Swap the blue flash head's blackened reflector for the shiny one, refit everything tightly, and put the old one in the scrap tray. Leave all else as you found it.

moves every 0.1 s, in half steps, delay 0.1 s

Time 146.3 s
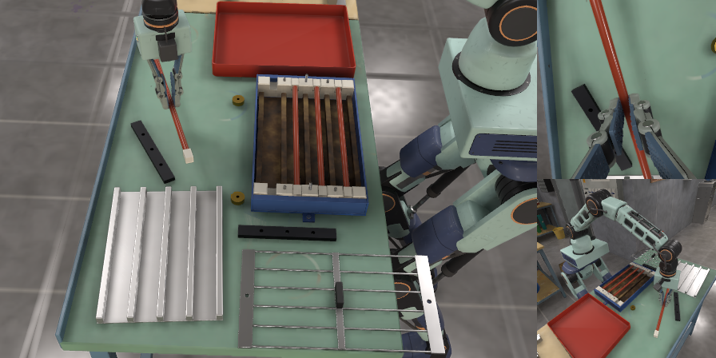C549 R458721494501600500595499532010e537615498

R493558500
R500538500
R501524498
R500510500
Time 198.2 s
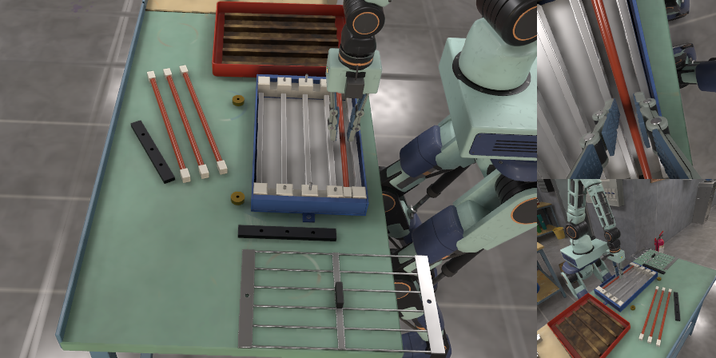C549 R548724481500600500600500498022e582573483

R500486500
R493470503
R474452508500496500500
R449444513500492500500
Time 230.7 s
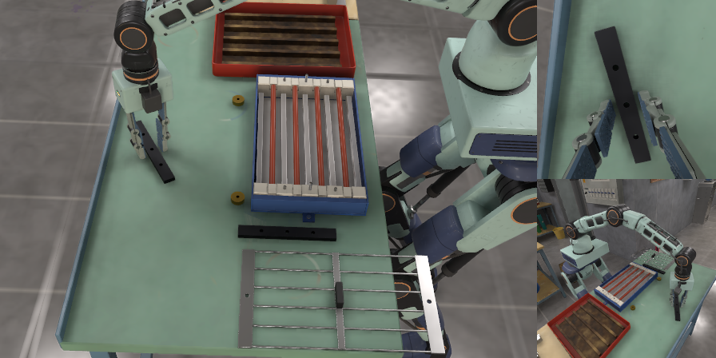C549 R451730474500600500588500548034e532627479

hold
hold
hold
hold
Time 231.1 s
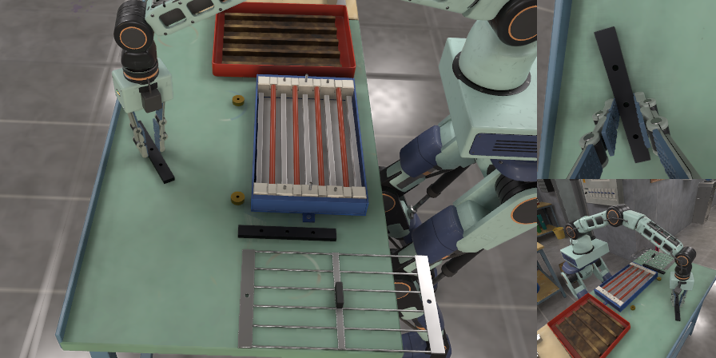C549 R451730474500600500588500548023e532627479

hold
hold
hold
R500480500
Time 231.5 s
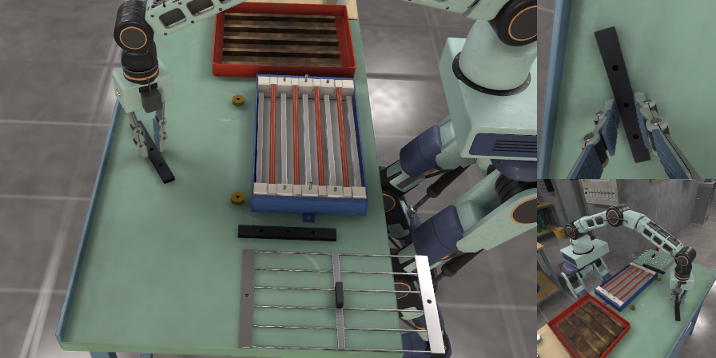C549 R451730474500600500588500548022e532627479

R502458501
R508428505500496500500
R520412513500492500500
R542416526500484500500
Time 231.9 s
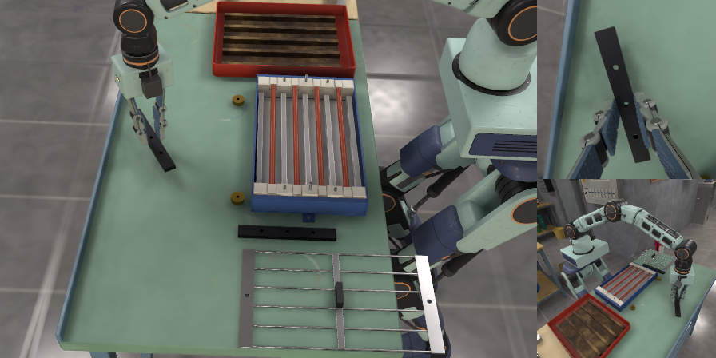C549 R453716476500600500586500551022e536618480

R564436537500476500500
R579462547501470498500
R588480552501468498500
R590494551501466498500
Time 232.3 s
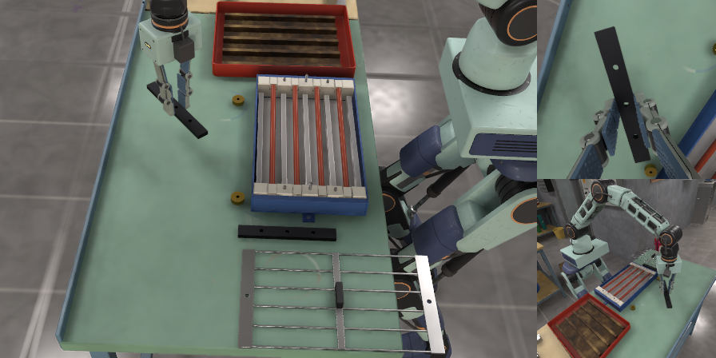C549 R466707483499600500576501565022e545602484

R593498555501466498500
R591500554501466498500
R589500553499466497500
R590498551499466497500
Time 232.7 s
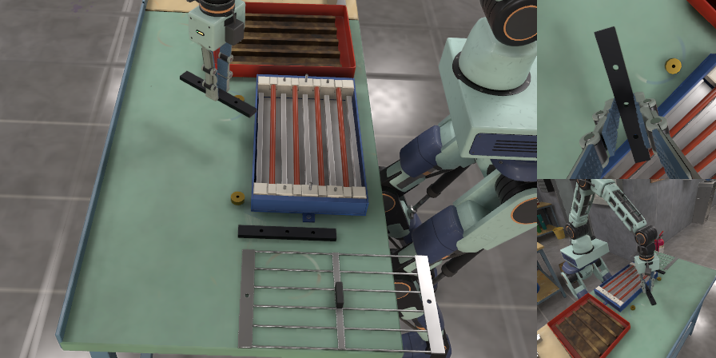C549 R489707496499600500554501584022e560585493

R592498552501466498500
R594498554501466498500
R589500553501468498500
R590500556501466498500
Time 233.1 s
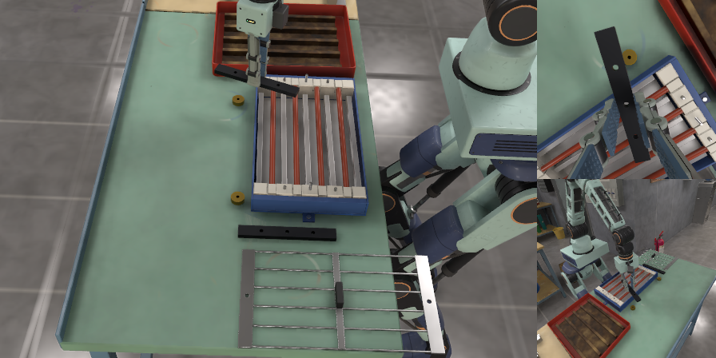C549 R509707508499600500531500595022e573577499

R588502552501466498500
R588510552501466498500
R581518548501470498500
R555524532501480498500
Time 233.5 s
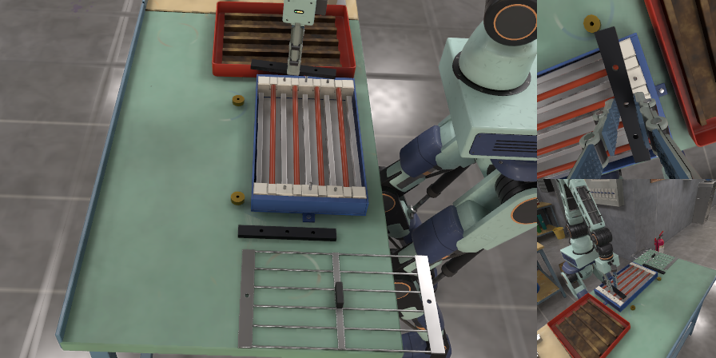C549 R528709518499600500507500600022e583572503

R529528518501490498500
R512520507
R503506502500498500500
hold
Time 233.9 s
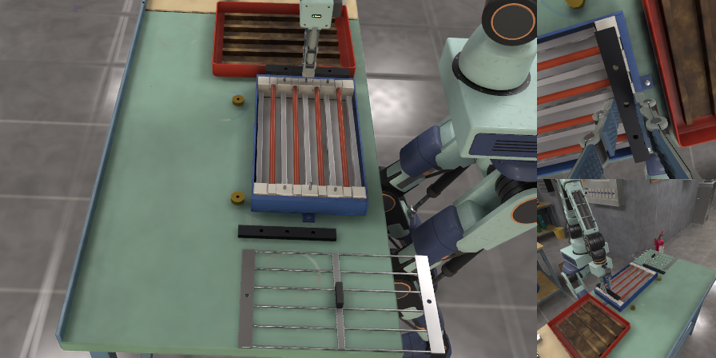C549 R532713521500600500502500600022e582573505

hold
hold
R499502502
R499504502
R499506502
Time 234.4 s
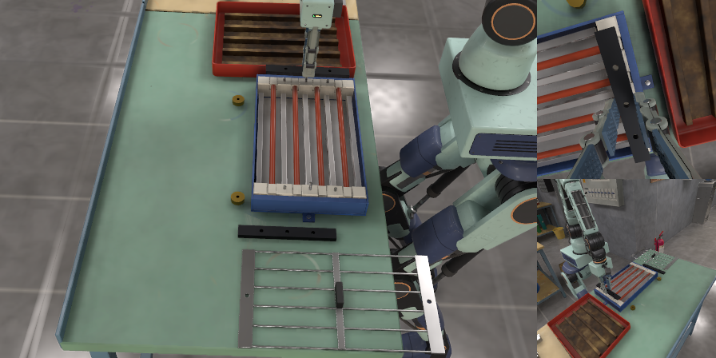C549 R532713521500600500502500600022e582573505

R500508500
R500508500
R500508500
R500508500
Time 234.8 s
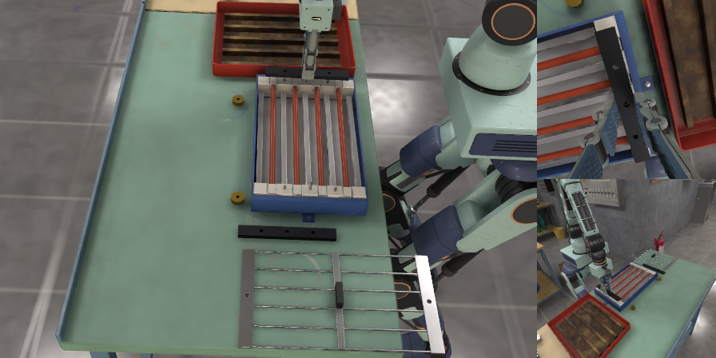C549 R532715521500600500502500600022e581574505

R500510500
R500510500
R501510498
R501508498
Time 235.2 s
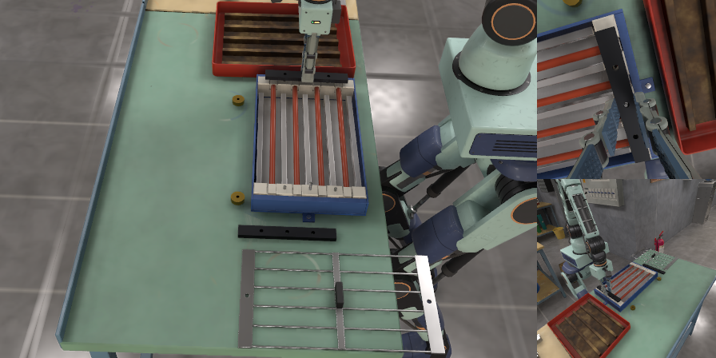C549 R532717521500600500502500600022e579575506

R500508500
R500508500
R500508500
R500506500500500500500
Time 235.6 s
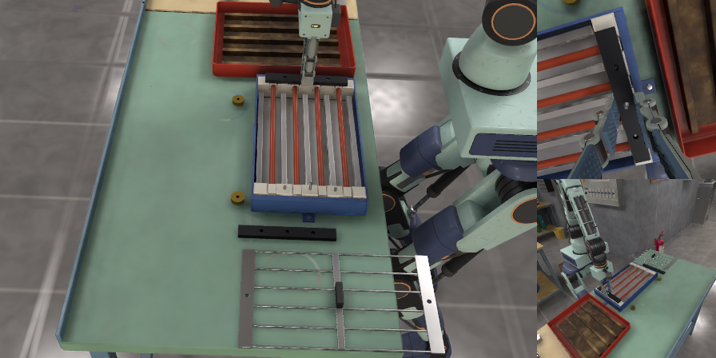C549 R532719521500600500502500600022e577576506

R500500500500500500500
hold
hold
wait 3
R500500500500500500512
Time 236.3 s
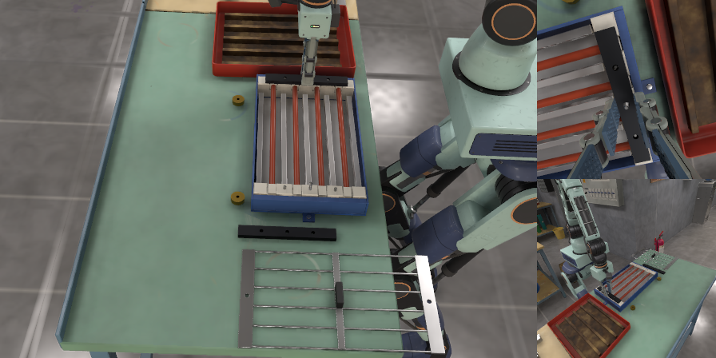C549 R532719521500600500502500600022e577576506

hold
hold
hold
hold
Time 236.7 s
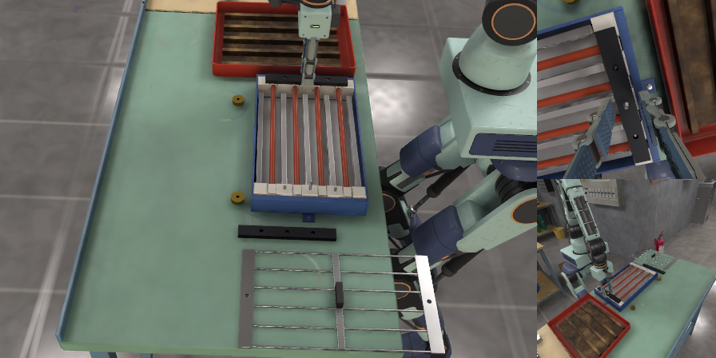C549 R532719521500600500502500600034e577576506

R500488500
R500468500
R498460485
R493466458
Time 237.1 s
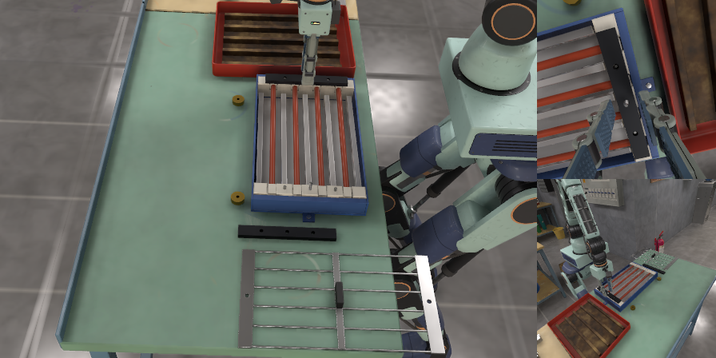C549 R532715521500600500502500600034e581573504

R490476428
R490488407500500500500
R489496397
R487500396
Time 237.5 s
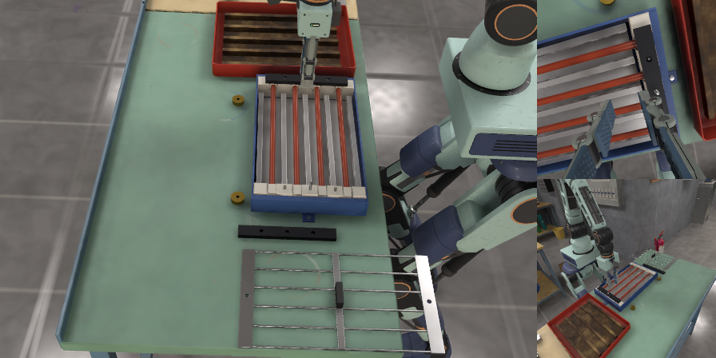C549 R530710507500600500502500600034e584572499

R487500396
R486500397
R487500396
R487500396
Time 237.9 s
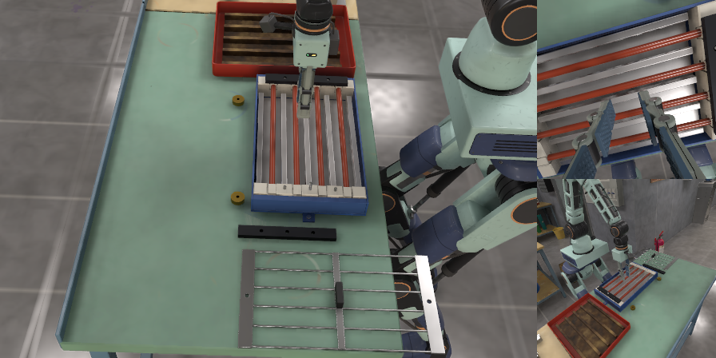C549 R526710482500600501502499600034e581573489

R488500398
R487500396
R487500396
R487500393
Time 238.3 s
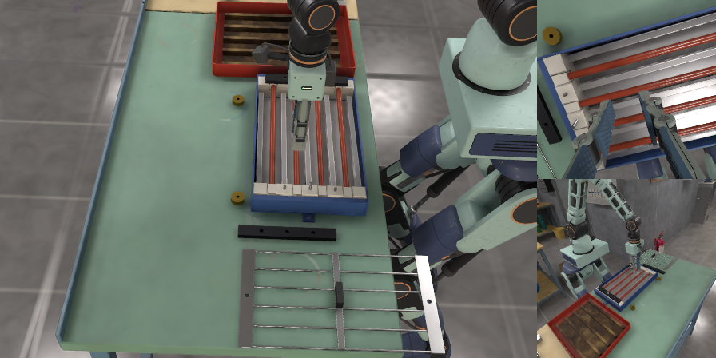C549 R523710459500600501502499600034e577576480

R487502396
R488504398
R487514403
R488528405
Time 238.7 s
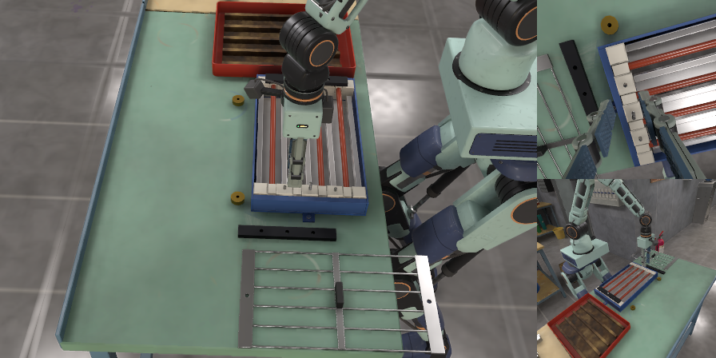C549 R520711437500600501502499600034e571581470

R491538431
R495540462
R498528487497502501500
hold
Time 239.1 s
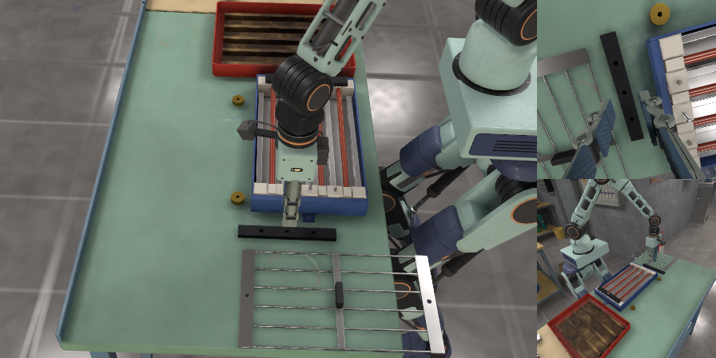C549 R519719424500600501502499600034e566587463

hold
R500500500
hold
R500518500
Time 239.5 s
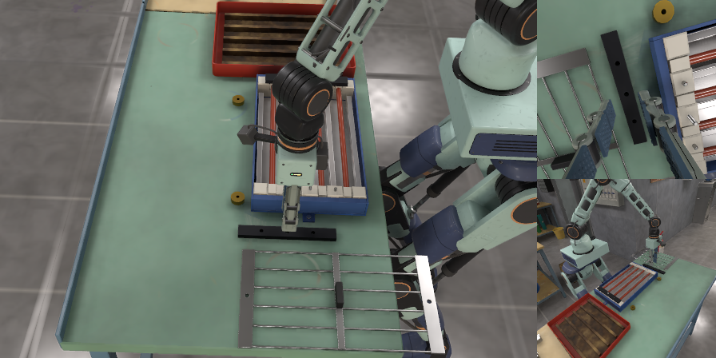C549 R519719424500600500503500600034e566587463

R500542500500498500500
R500552500
R500544500
R500526500
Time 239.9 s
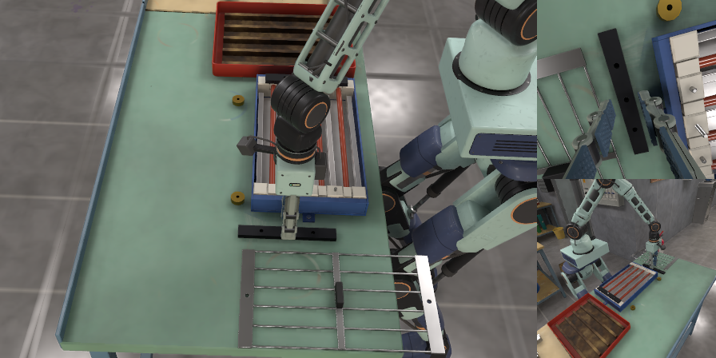C549 R518728424500600500502500600034e562592460

R500512500
hold
R502500501500500500479
R500500500
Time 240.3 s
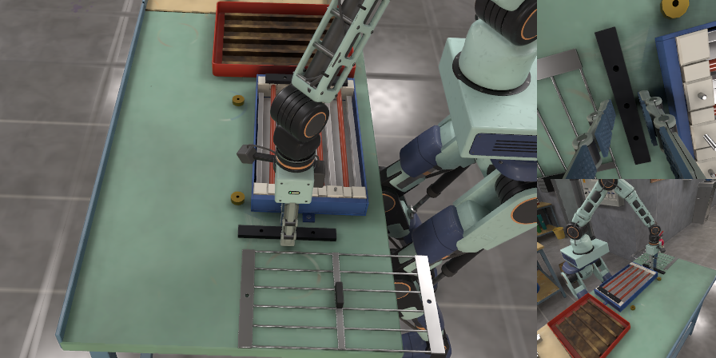C549 R518730424500600500502500600034e561592459

hold
hold
hold
hold
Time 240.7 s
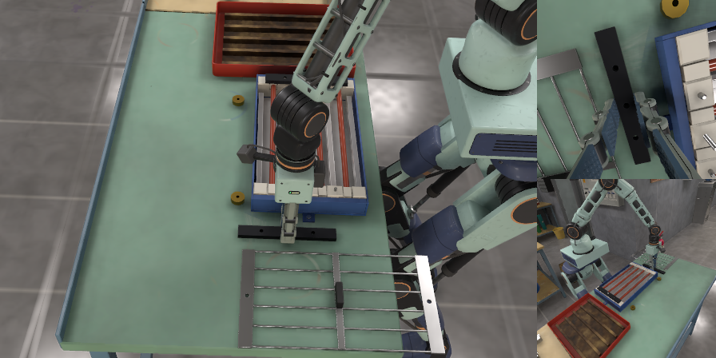C549 R518730424500600500502500600023e561592459

hold
hold
R500480500
R501454503
